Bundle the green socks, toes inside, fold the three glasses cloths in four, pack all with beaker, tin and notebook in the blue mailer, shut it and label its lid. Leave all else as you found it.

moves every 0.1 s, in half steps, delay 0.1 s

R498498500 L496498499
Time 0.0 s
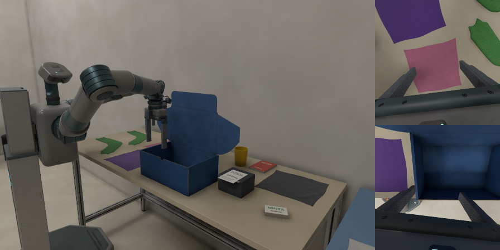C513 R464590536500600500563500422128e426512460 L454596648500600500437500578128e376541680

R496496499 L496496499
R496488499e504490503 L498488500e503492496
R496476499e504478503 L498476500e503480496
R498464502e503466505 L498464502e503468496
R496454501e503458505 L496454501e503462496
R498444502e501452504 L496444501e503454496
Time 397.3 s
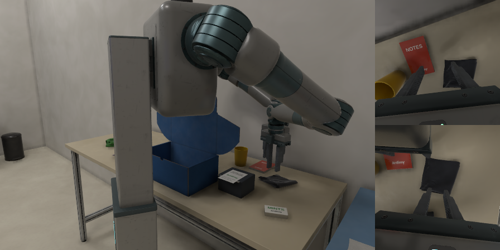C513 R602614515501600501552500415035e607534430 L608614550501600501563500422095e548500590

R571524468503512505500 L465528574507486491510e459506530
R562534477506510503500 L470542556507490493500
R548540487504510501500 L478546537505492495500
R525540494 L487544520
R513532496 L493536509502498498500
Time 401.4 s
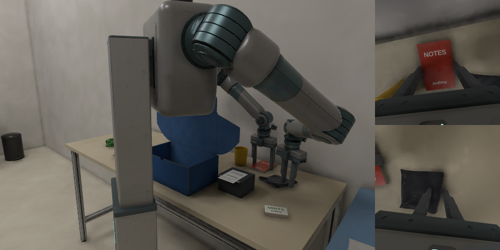C513 R615630511499600503545504411035e605539427 L603630564506600506570500428090e542508592

R498506498
R498504498
R498504498
R498506498500500500497
R498504500
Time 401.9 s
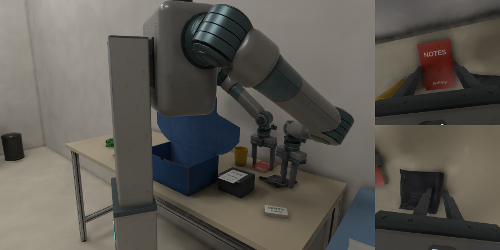C513 R615631511499600504545504411035e605540427 L603630564506600506570500428090e542508592

R496504501502500500493
R496504501
R496504501500500500495
R496504501500500502500
R496504501500500502496
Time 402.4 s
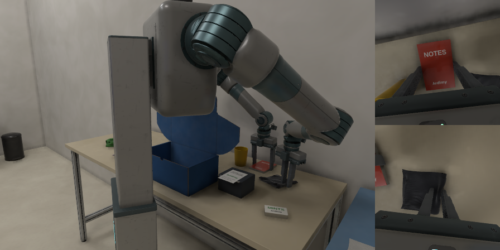C513 R614631512498600504545505411023e604540427 L603630564506600506570500428090e542508592

R496502501502500500500
R496502501502500500496
R495504503
R495504503502500500495
R493502503502500500500
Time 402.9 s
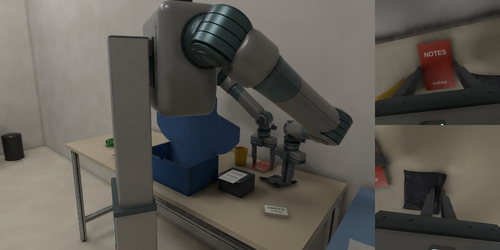C513 R614631513497600506545506411012e604540428 L603630564506600506570500428090e542508592

hold
hold
hold
R498502500502500500495
R496502501
R495500503502500502495
